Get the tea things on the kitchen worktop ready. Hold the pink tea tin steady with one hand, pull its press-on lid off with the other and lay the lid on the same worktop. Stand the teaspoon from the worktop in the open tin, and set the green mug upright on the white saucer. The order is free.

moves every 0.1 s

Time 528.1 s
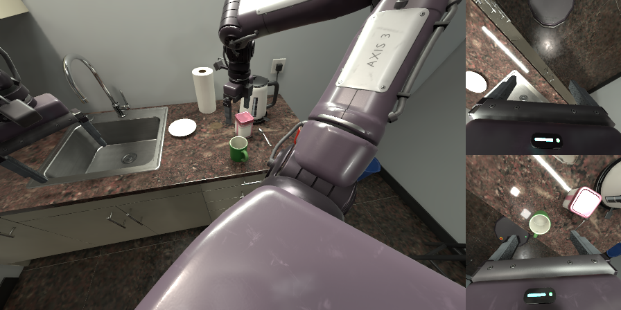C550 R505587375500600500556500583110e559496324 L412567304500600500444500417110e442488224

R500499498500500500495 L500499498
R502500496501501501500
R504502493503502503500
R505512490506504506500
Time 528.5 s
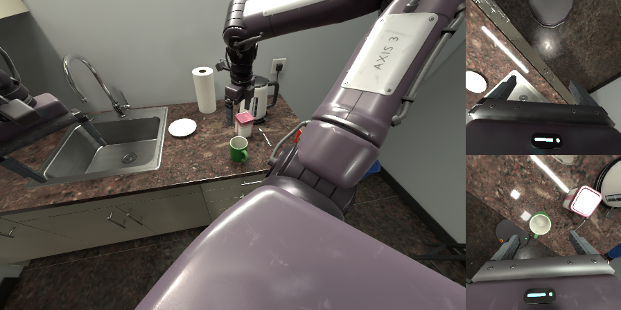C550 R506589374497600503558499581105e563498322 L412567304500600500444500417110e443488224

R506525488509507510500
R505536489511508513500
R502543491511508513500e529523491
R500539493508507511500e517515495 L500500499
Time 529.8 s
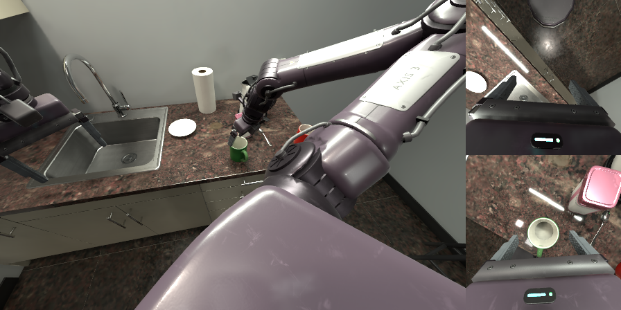C550 R507611369476594524570500571105e581511317 L412567305500600500444500417110e442488224

R501498497
hold
hold
hold
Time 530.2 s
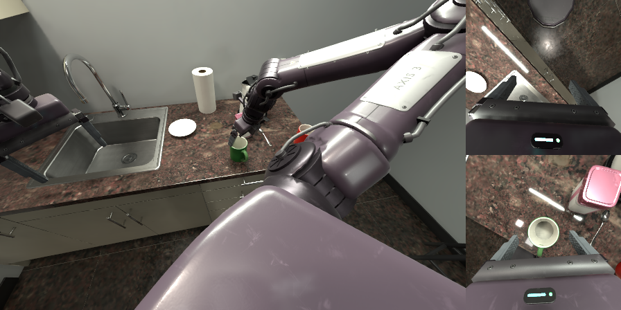C550 R508611369476594524570500571105e581510317 L412567305500600500444500417110e442488224

R499504499
R499510500
R498517501
R497524502
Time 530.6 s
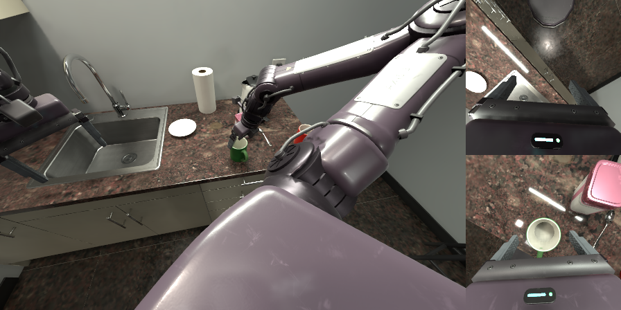C550 R507617370476594524570500571105e580512320 L412567305500600500444500417110e442488224

R497529502
R497528502
R498524501
R498519500501500500460
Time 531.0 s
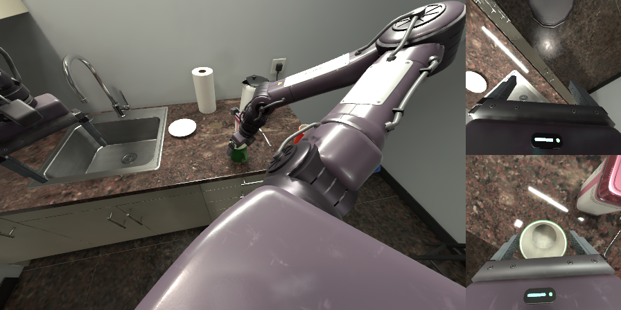C550 R505629371476594524570500571105e578519327 L412567305500600500444500417110e442488224

R499512500501499500460
R499505499500499500460
R500501499500500500500
R500500499500500500460
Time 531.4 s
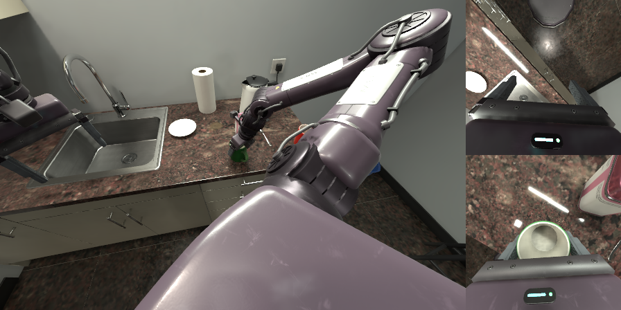C550 R505632371476594524570500572080e577521330 L412567305500600500444500417110e442488224

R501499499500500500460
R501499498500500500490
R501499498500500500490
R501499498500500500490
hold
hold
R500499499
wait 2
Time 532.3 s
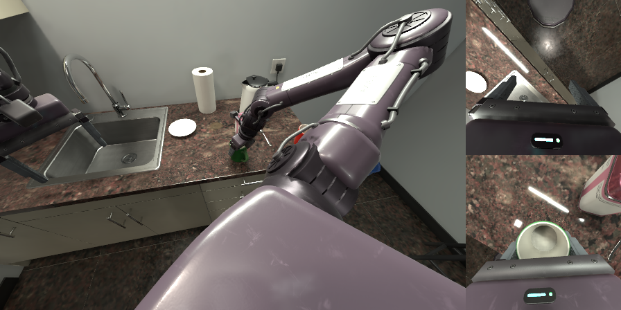C550 R505632371476594524570500572080e577521330 L412567305500600500444500417110e442488224

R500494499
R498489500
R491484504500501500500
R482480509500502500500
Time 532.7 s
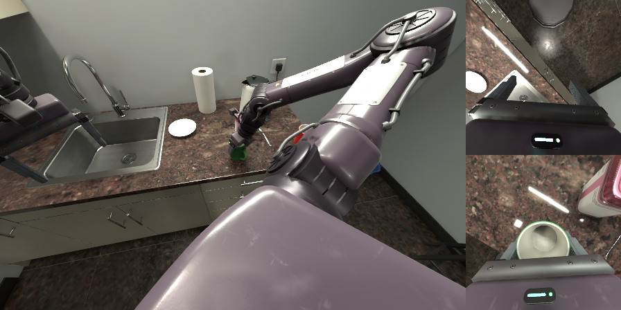C550 R503628372476594524570500571080e577521329 L412567305500600500444500417110e442488224

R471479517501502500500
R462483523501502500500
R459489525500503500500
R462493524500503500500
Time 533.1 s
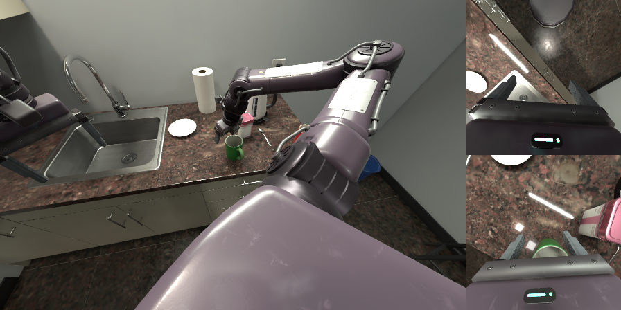C550 R488621382476594525573500569081e571536340 L412567305500600500444500417110e442488224

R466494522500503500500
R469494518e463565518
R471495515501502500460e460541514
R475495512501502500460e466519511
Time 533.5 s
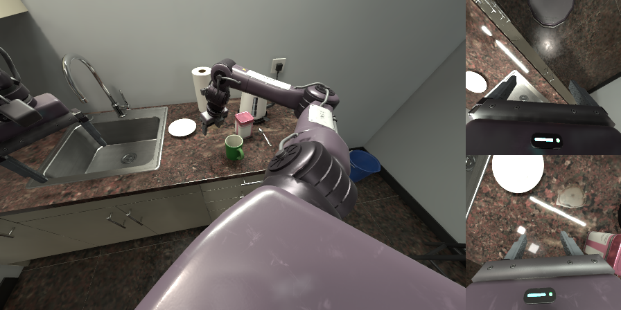C550 R474619391477594525575501566070e557561348 L412567304500600500444500417110e442488223

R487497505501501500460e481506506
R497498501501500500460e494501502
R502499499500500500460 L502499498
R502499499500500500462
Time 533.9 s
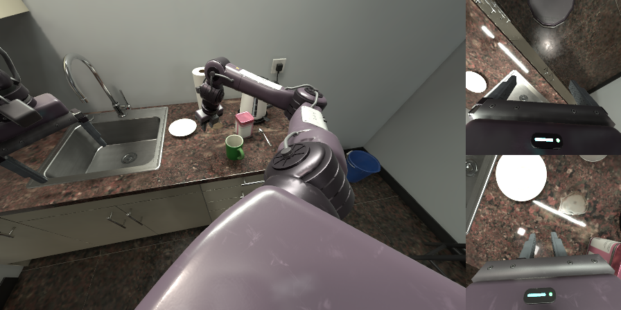C550 R470619393478594525576500566024e553562349 L413567304500600500444500417110e443488223

hold
hold
R505495495500500500540
R513491490500499500540e515484497
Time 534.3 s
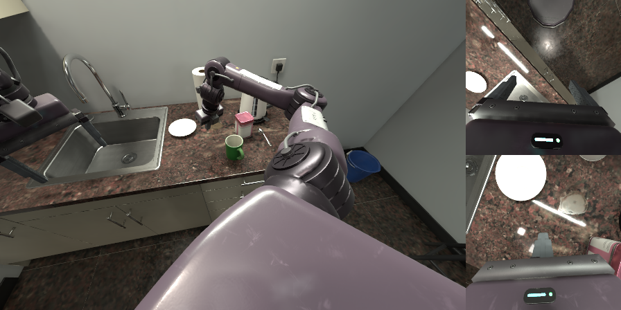C550 R471618393478594525575500566000e554562349 L413567304500600500444500417110e443488223

R524486483500498500540
R533482478500498500540
R541483473500497500540
R546486469500496500540
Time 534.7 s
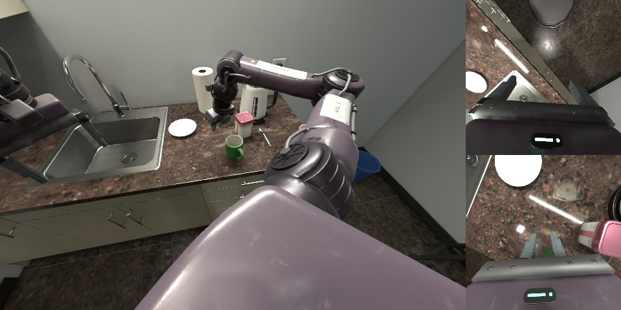C550 R484612384477594525573500568035e570545342 L413567304500600500444500417110e443488223

R544492468500497500540
R538498472500497500540
R527501480500498501540
R517502488499499501527
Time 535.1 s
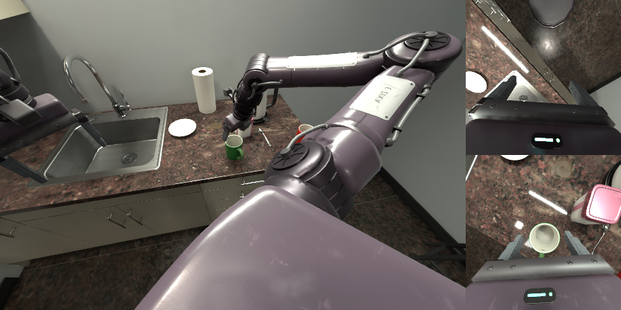C550 R500611374476594525570500571093e583526326 L412567305500600500444500417110e442488224

R509501494
hold
hold
hold
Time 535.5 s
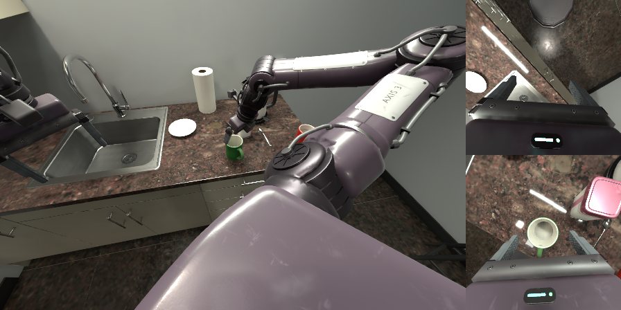C550 R503611372475594524570501571105e584524323 L412567305500600500444500417110e442488224

hold
hold
R499504500
R498510500
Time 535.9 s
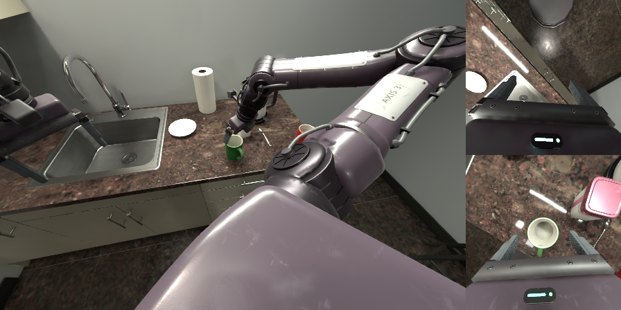C550 R503612372475594524570501571105e584525324 L412567305500600500444500417110e442488224

R498517501
R497524502501500499500
R496528502
R496529501
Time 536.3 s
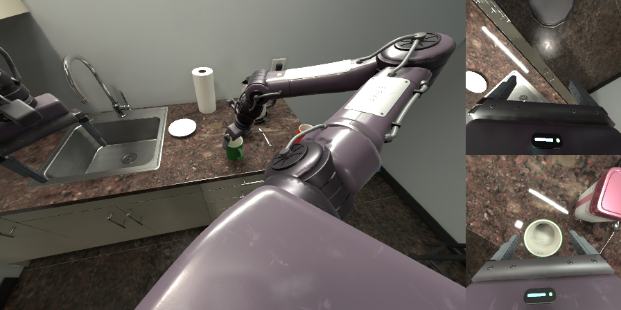C550 R501622373476594524570500572105e581528329 L412567305500600500444500417110e442488224

R497525501
R498519501500500501460
R499511500500500501460
R500505499500500500460
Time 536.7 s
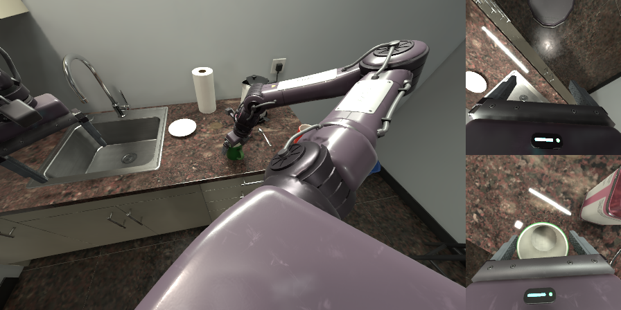C550 R500631374475594524570500572105e579531332 L412567304500600500444500417110e442488224

hold
R500500499500500500460
R500499499501500500460
R500499499501500500490
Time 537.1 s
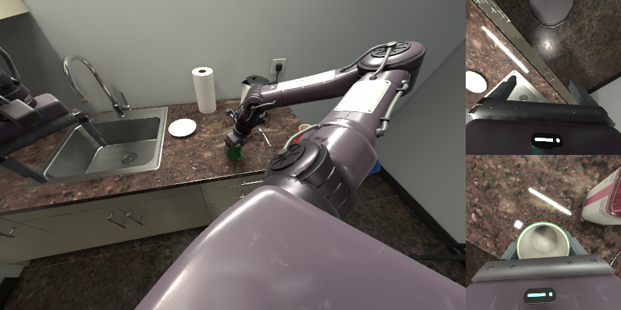C550 R500632374476594524570500572080e579532333 L412567305500600500444500417110e442488224

R500499499500500500490
R500499499500500500490
hold
hold
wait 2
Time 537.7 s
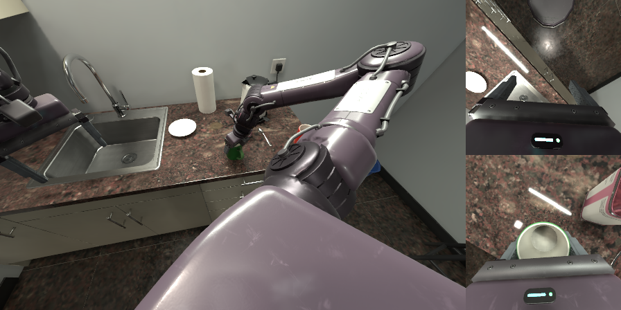C550 R500632374476594524570500572080e579532333 L412567304500600500444500417110e442488224

R501496499
R500491499
R495485502
R488482506500501500500
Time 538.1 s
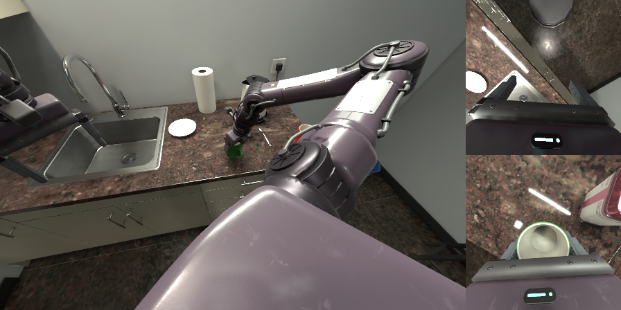C550 R499629375476594524570500571080e579532332 L412567304500600500444500417110e442488224

R477480513500502500500
R467481520500502500500
R460485525500503500500
R458489526500503500500
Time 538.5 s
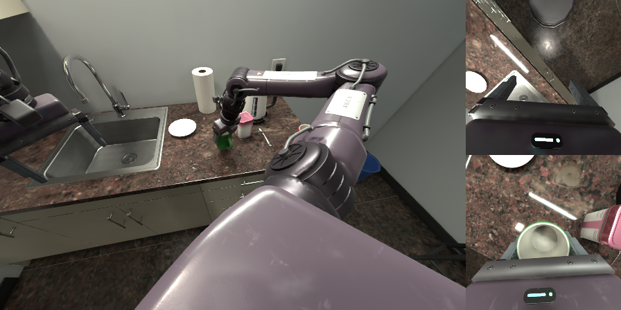C550 R486622384477594524572500569080e570545342 L412567305500600500444500417110e442488224

R458491526501503500500
R458492525501503500500e450538520
R457493524500503500500e447523517
R457493525501503500500e446515513
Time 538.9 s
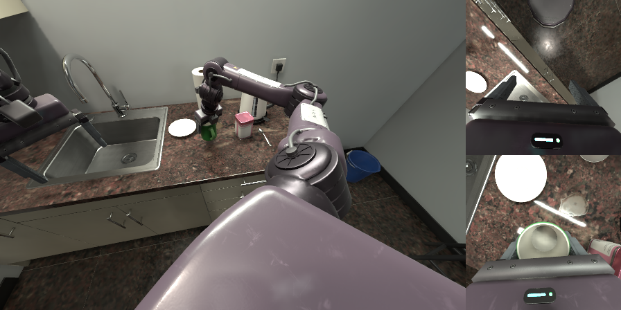C550 R467619395478594525575500566080e550561351 L412567304500600500444500417110e443488223

R457495526501503500500e444510509
R457498527501503500500 L501499498
R457500527501503500500
R459501526501504500500
